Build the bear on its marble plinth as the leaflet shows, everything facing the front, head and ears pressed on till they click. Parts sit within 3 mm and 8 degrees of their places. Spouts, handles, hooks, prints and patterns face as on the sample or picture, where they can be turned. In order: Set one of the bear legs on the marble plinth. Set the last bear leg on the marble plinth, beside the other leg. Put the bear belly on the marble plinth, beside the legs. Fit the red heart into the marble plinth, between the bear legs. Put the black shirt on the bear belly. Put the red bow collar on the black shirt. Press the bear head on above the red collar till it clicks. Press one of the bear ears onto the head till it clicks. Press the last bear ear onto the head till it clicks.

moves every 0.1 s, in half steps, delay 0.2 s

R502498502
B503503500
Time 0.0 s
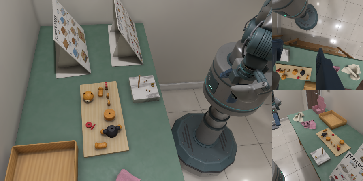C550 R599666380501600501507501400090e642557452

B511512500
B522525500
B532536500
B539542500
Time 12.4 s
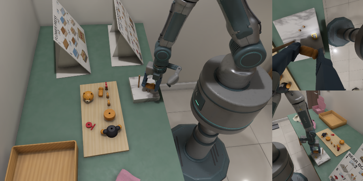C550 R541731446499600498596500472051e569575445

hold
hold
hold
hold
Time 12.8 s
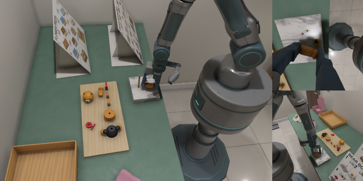C550 R540732448500600499598500479051e567576446

hold
hold
R500498498
hold
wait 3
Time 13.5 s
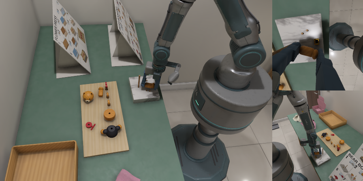C550 R540732448500600499598500479051e567576446

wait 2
R504500491
R505500483500502498500
R504504479
R502504481500502498500
R501504487
hold
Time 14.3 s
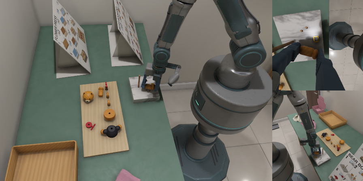C550 R541733445501600499598499478051e566577444

hold
hold
hold
hold
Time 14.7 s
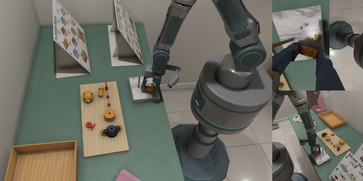C550 R540733444501600499598499478051e566577443

hold
R502500500
R502502500
R502506500
R502508500
R502510500
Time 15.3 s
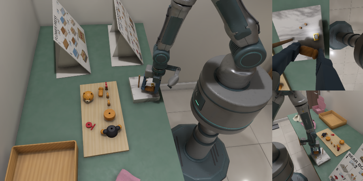C550 R540734444501600499598499478051e565578444

R502510500
R502508500
R502506500
hold
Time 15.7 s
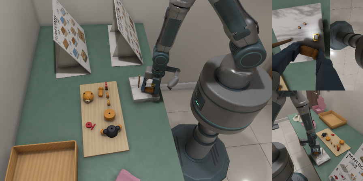C550 R540737444501600499597499478051e563579444

hold
hold
R502500500502500498510
hold
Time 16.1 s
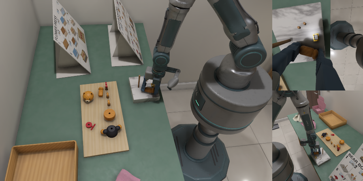C550 R540737444500600499597499478051e563579444

hold
hold
hold
hold
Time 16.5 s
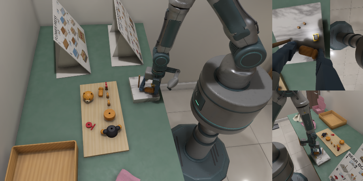C550 R541737444501600500597499478061e563580443

R502498500
R504494499
R504484499
R504470499
R501460498
R496454493498504500500
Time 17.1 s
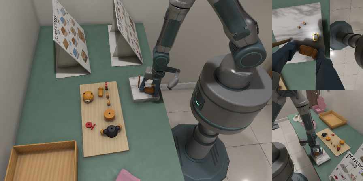C550 R541735444501600500597499478061e565578443

R476458477498516500500
R448464457500532500500
R420474450500546500500
R399482459501558502500
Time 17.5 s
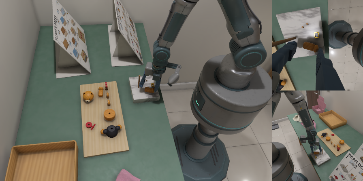C550 R538727441501600499596499471061e571573440

R385488479499564503503
R380492496499566503500
R379494505498566501500
R379496509500566503500
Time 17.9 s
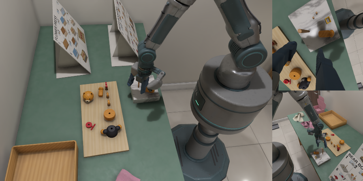C550 R517724434500600500577499436064e564578437

R380498512500564503500
R380502512501564503500
R384506507501560503500
R392512504501556503500
